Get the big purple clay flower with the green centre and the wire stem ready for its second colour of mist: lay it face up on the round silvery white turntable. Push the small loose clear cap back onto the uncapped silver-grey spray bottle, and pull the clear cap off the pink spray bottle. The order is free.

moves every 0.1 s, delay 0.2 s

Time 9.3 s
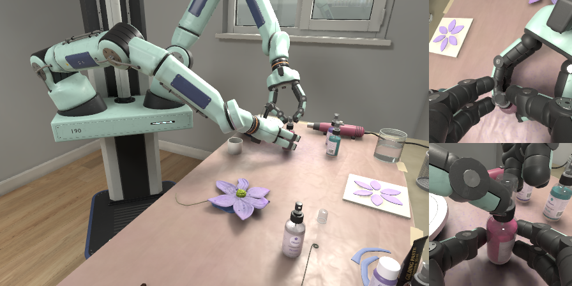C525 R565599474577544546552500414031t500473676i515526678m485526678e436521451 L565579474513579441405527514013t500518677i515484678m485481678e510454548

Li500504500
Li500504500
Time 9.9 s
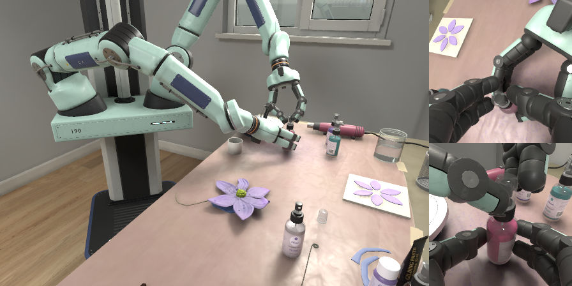C525 R565599474577544546552500414031t500473676i515526678m485526678e436521451 L565579474513579441405527514011t500519676i515491678m485480678e510454548

L499497500i500499500
L499494500t500495498i500503499m500506498
L500490500t500488495i500508497m500511496
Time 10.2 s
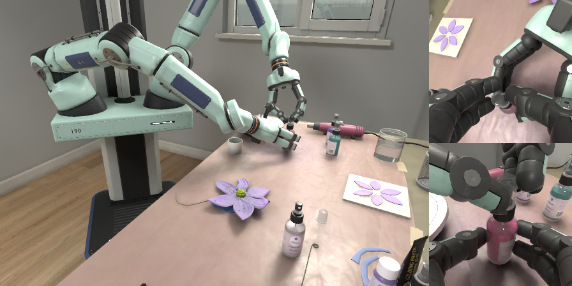C525 R565599474577544546552500414031t500473676i515526678m485526678e436521451 L565579474513579441405527514009t500518676i515492677m485481678e510454548

L500487500t500484493i500512495m500514494
L500483500t500486494i500509496
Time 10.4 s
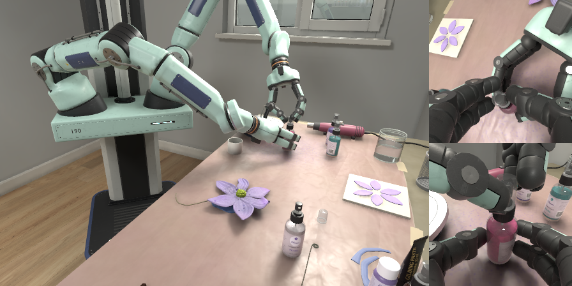C525 R565599474577544547552500414031t500473676i515526678m485526678e436521451 L565578474513579441405527514007t500517676i515493677m485482678e509454548

L500479500i500506497m500516494
L500482500i500504498
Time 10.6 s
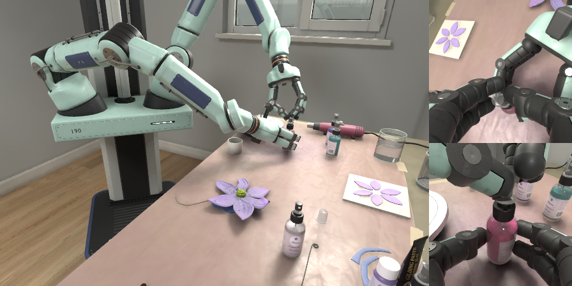C525 R565599474577544546552500414031t500473676i515526678m485526678e436521451 L565576474513579441405527514002t500514675i515499675m485482678e507453548

Lm500517493
hold
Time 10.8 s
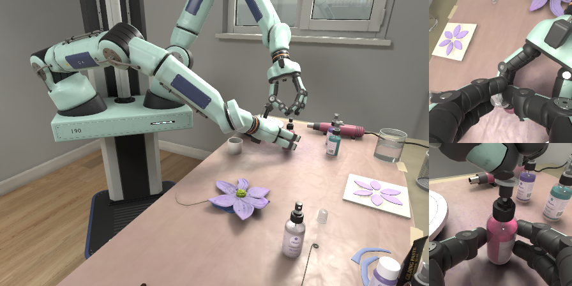C525 R565599474577544546552500414031t500473676i515526678m485526678e436522451 L565571474514579441405527514000t500513674i515501674m485481678e504451548

hold
Rt500513496 L500498500500501500500
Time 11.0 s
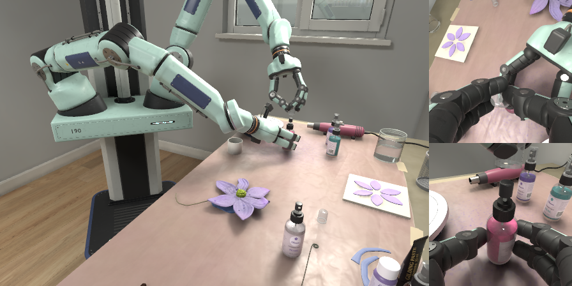C525 R565599474577544546552500414031t500473676i515526678m485526678e436522451 L565569474513579441405527514000t500513674i515501674m485481678e502451548

Rt500506499i500495499m500495499 L500489500500504500500
R500499500t500499500i500500501m500500501 L501480498500507499500
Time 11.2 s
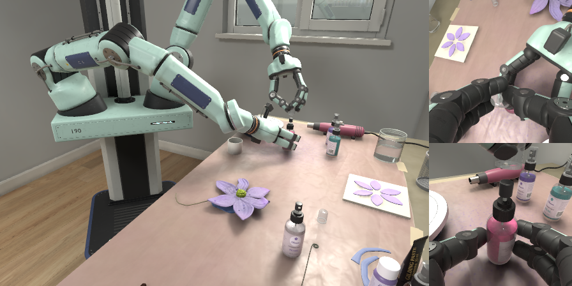C525 R565599474577544546552500414031t500473676i515526678m485526678e436521451 L565569474513579441405527514000t500513674i515501674m485481678e502451548

Ri500501500m500501500 L501477487500511499500
L501481474499514499500
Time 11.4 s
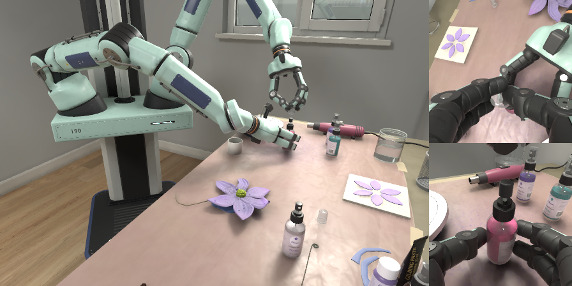C525 R565599474577544546552500414032t500472676i515526678m485527678e436521451 L565566474511579440405527518000t500513674i515501674m485481678e501450549

Rt500500499i500501499m500501499 L503490460499516500500
R499498499t500499500i500502500m500502500 L504496450499517499500
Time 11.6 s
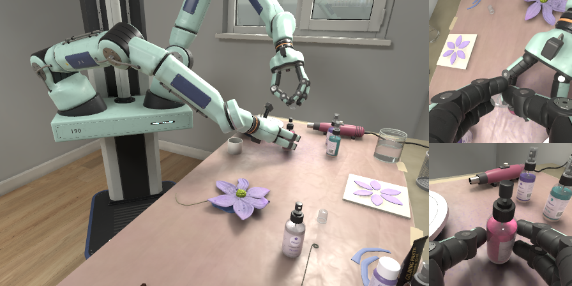C525 R564599474577544546552500414034t500471676i515527678m485528679e436521451 L565562472508579440407528523000t500513674i515501674m485481678e501450549

R493494496t500495500i500506500m500506500 L504499445499518499500
R486489492t500490500i500509500m500509500e490485493 L503500445499518499500e542525483
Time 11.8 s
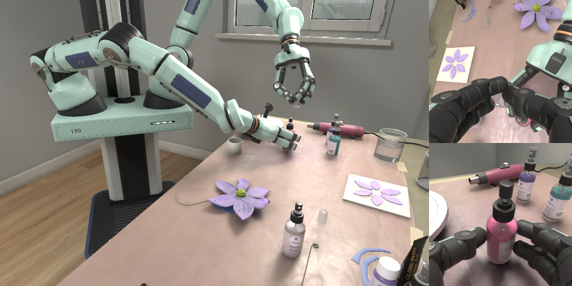C525 R565599474577544546552500414035t500471676i515528678m485528678e436521451 L565560464501579439410528534000t500513674i515501674m485481678e506452547

R482485489t500488500i500511500m500511500 L503504447499517499500
R480484488t500490500i500510500m500510500 L504510452499517498500
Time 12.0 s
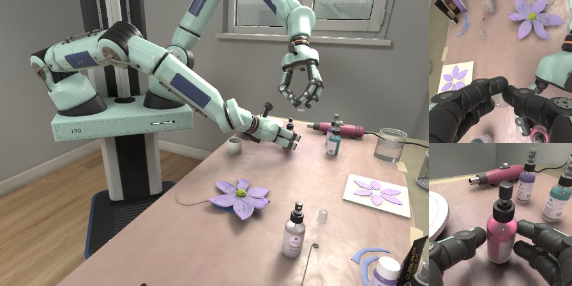C525 R563598473577544546552500414038t500469676i515530678m485530678e435520450 L566560452494579439416529546000t500513674i515501674m485481678e514456544

R479484487 L503519459498518498500
R479485487 L502528469498519498500
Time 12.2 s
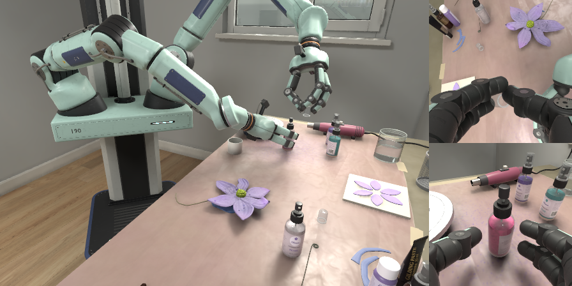C525 R559594470577544546551500414056t500460676i515538678m485538678e430513446 L567561439484579440425529559000t500513674i515501674m485481678e527466537

R482487490 L502539481499519499500t500489496m500518493
R486489492 L502547489499518499500
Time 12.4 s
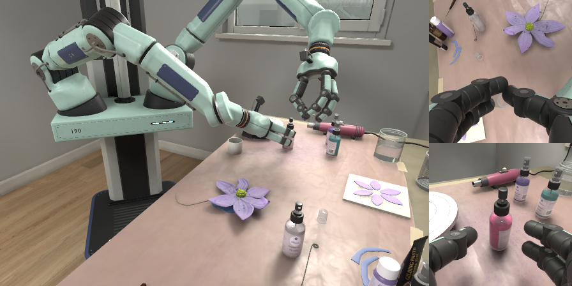C525 R555591468577544546551500414062t500457676i515541678m485542678e428511445 L567564432479579442431530566000t500513674i515501674m485481678e531470534

R492493495 L502550494498516498500
R497498499 L501548498499515498500
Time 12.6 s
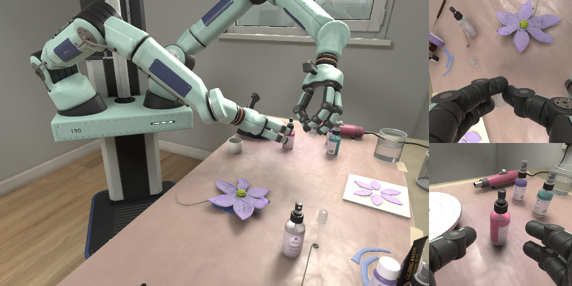C525 R551588466577544546551500414064t500456676i515542678m485543678e424508443 L568572428471578445442531575000t500514675i515501674m485481678e538478528

L501541500499513499500
L500533499499510499500
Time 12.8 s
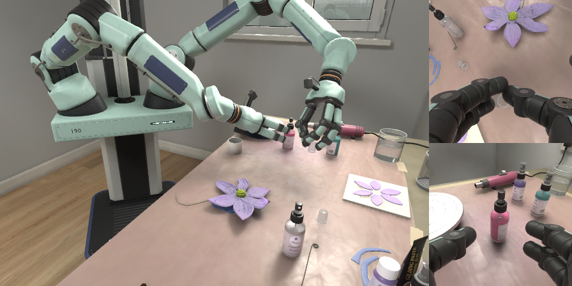C525 R549587464577544546551500414064t500456676i515542678m485543678e423506442 L568583426465578448452533582000t500514675i515501674m485481678e545487525

L500524500500505499500
L499517500
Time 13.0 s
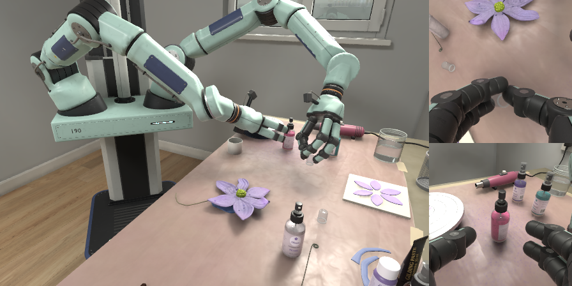C525 R549587465577544546552500414064t500456676i515542678m485543678e423506442 L568592426460578452461533586000t500514675i515501674m485481678e549495522

L500515500
L500514500500500500500
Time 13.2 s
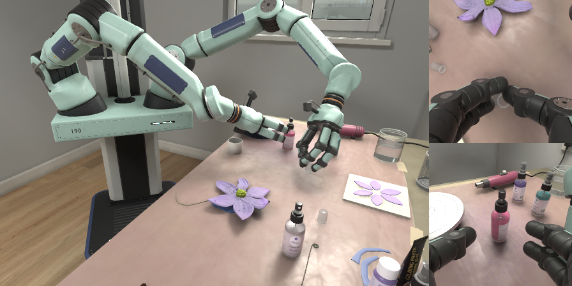C525 R549587465577544546552500414064t500456676i515542678m485543678e423506442 L568599426458578454466534588000t500514675i515501674m485481678e551500520

L501509500
L500503500
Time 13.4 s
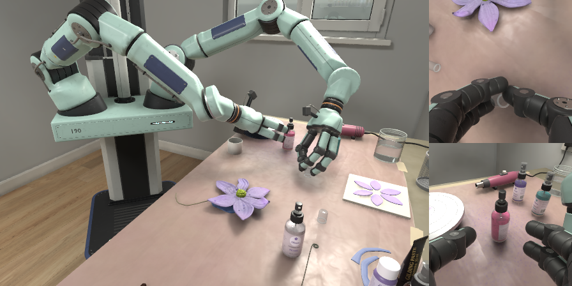C525 R549587465577544546552500414064t500456676i515542678m485543678e423506442 L568601426458578454466534588000t500514675i515501674m485481678e551501520

hold
hold
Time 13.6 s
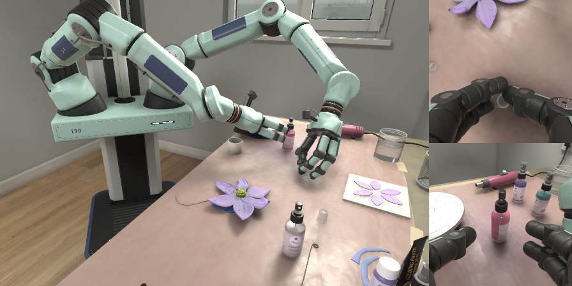C525 R549587465577544546552500414064t500456676i515542678m485543678e423506442 L568603426458578454466534588000t500513675i515501674m485481678e552502520

L500501500
L500499500m500519492
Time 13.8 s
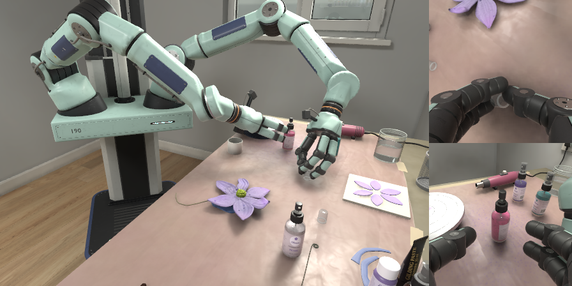C525 R549587465577544546552500414064t500456676i515542678m485543678e423506442 L568603426458578454466534588000t500513675i515501674m485481678e552502520

hold
hold
R490495500500502501500t500498500i500502500m500502500 Lt500492497i500503499m500515495
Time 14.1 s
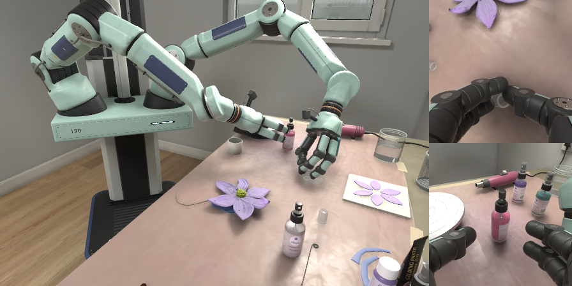C525 R549587465577544546552500414064t500456676i515542678m485543678e423506442 L568603426458578454466534588000t500514675i515501674m485481678e552502520

R479490501500506503500t500494500i500505500m500505500 L500499500t500497499i500501500m500505499
R467485502499509504500t500492500i500508500m500508500 Lt500501500i500499500m500499500
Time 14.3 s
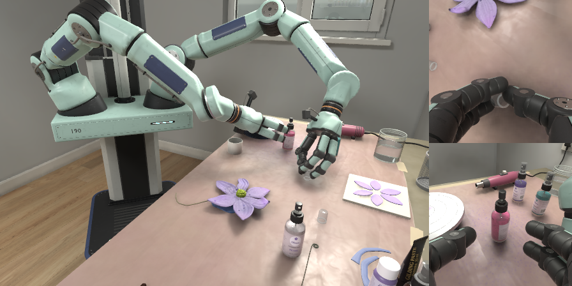C525 R549587465577544546552500414064t500456676i515542678m485543678e423506442 L568603426458578454466534588000t500514675i515501674m485481678e552502520

R462484504499510505500m500506500e463466492
R466486503499509505500e468473494 Lt500501500i500499500
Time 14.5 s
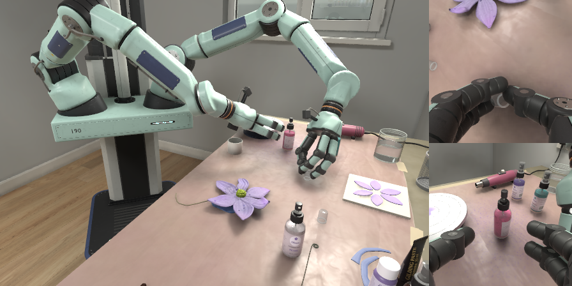C525 R544584465578546542547501412070t500453676i515545678m485545678e419502440 L568603426458578454466534588002t500514675i515500674m485480679e552502520

R475490503499506505500e475483494 L500499500i500498500m500500499
R480492502499505504500e480487495 Lt500503500i500497500m500498500
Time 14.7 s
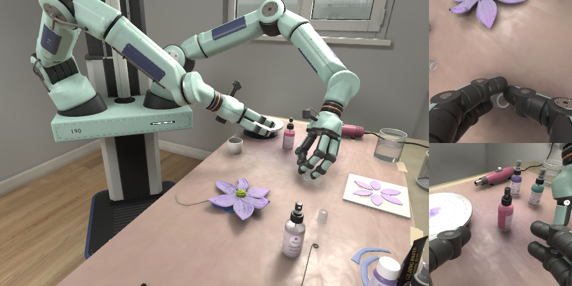C525 R535581465580549535540502408078t500449676i515550678m485550678e410495438 L568603426458578454466534588004t500515675i515500674m485479679e552502520

R480492503500505503500e484483502 Lt500508500i500489501m500493499
R478492504500505503500e489473514 L500498500t500513501i500480503m500490500
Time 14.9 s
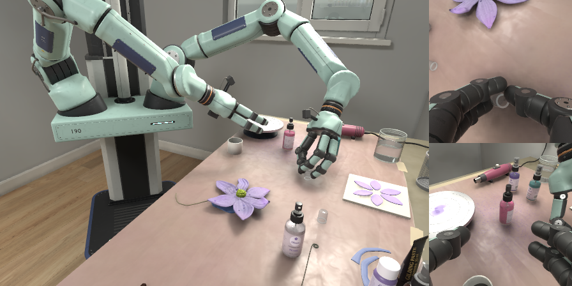C525 R530578465580552530534502406079t500448676i515550678m485550678e402490435 L568603426458578454466534588006t500516675i515498674m485478678e552502520

R473490505499506504500e493459532 L500493500t500512501i500477503m500490500
R469487505499508505500 L500487500i500483502m500495500
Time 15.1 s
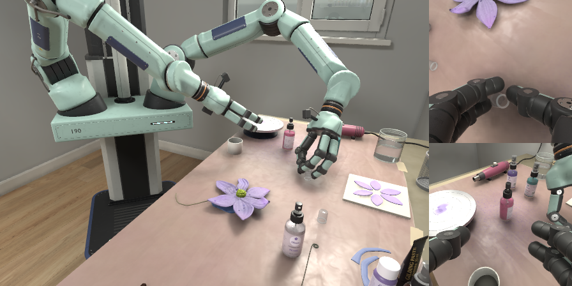C525 R526577466580553528532503405079t500448676i515550678m485550678e401488436 L568603426458578454466534588014t500521676i515493675m485475678e552502520

R465484504499510505500 L499482500t500503500i500490501m500499500
R458482503499512506500 L498479494500497500500m500502500
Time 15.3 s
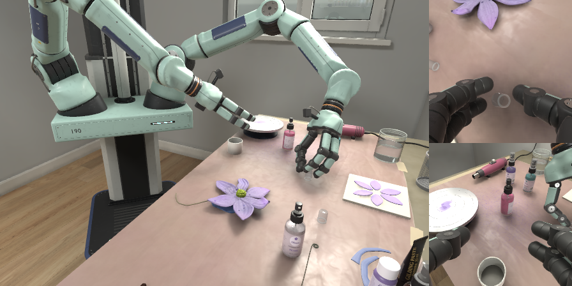C525 R520575466579556524527503404079t500448676i515550678m485550678e399480442 L568601426458578454466534588033t500529676i515479677m485469678e551501520

R452479504498513508500 L497479485500494501500m500503500
R449478505498514508500 L494482474500489502500
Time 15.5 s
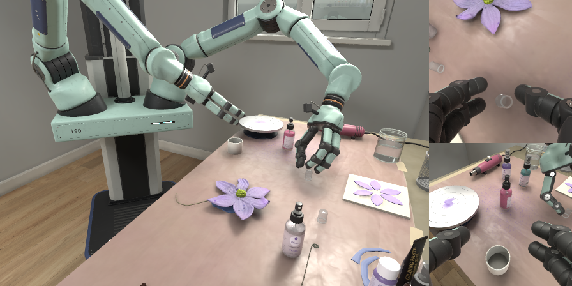C525 R510570467579560515517503401080t500448676i515550678m485550678e394464457 L568596425459578453464534587037t500530676i515473678m485469678e550498520

R451479505498514508500 L492487463500485502500
R455481505499512508500 L490494456500483502500
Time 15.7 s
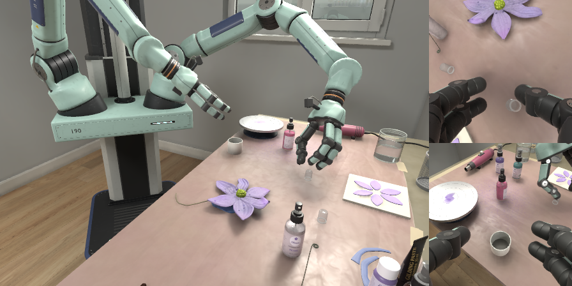C525 R499566467577564507507502400080t500448676i515550678m485550678e386455469 L567591420461578450457533584037t500530676i515472678m485471678e548496518

R461483504499511507500 L490498454500482502500
R469487502499509505500 L490501453500481502500
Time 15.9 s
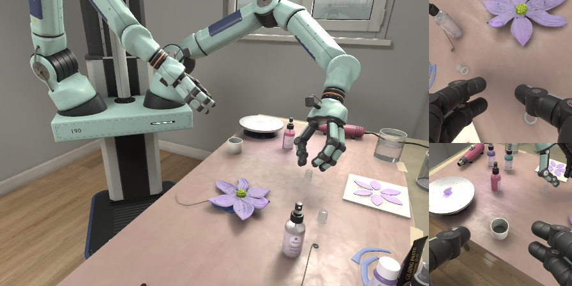C525 R491562468574567501499502400080t500448676i515550678m485550678e382451474 L566590413465577447450532580036t500530676i515472678m485471678e547495517

R479491503499506504500 L490500454500481502500
R489496501499503503500 L491501458500483502500
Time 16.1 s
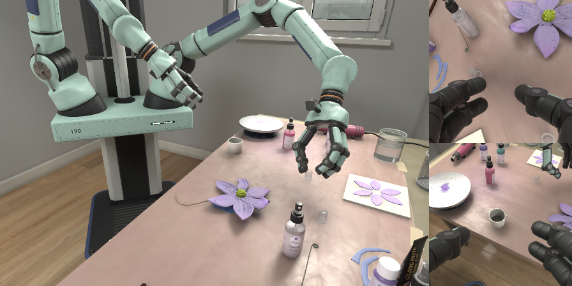C525 R482558469571570494490501400080t500448676i515550678m485550678e372446485 L563590400472577442436530571036t500530676i515472678m485471678e544494509

L493501463500486501500
L495502472500489501500
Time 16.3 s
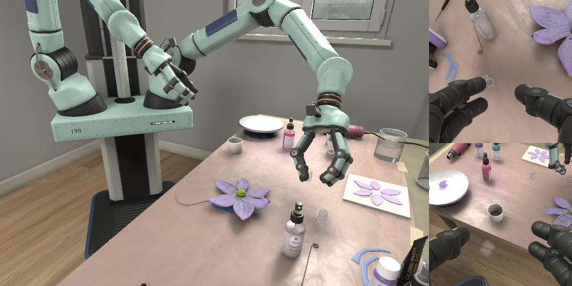C525 R479557469570571492488500401080t500448676i515550678m485550678e369445488 L562590391478577439427529563036t500530676i515472678m485471678e542494503

L496501479500491500500
L497500489
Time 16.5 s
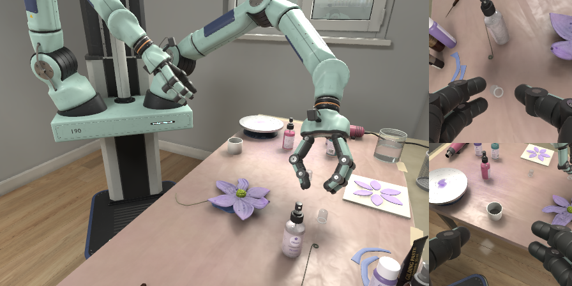C525 R479558469569572491488500401080t500448676i515550678m485550678e369445488 L561590385482577438422528556036t500530676i515472678m485471678e539494498

hold
hold
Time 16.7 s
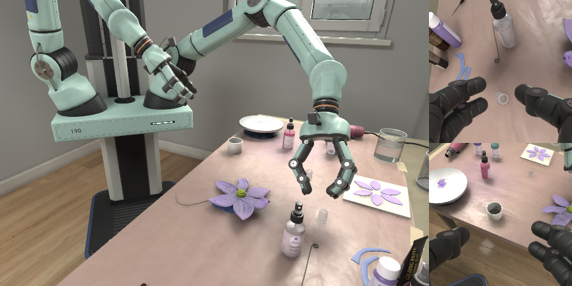C525 R479558469569572491488500401080t500448676i515550678m485550678e369445488 L560590382485577438420528553036t500530676i515472678m485471678e538494497

L500500500
R499499500 L500502499
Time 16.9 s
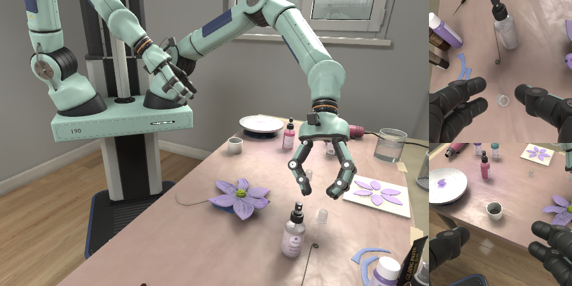C525 R479558469569572491488500401080t500448676i515550678m485550678e369445488 L560590382485577437420528553036t500530676i515472678m485471678e538494496

L502510496
L505518492
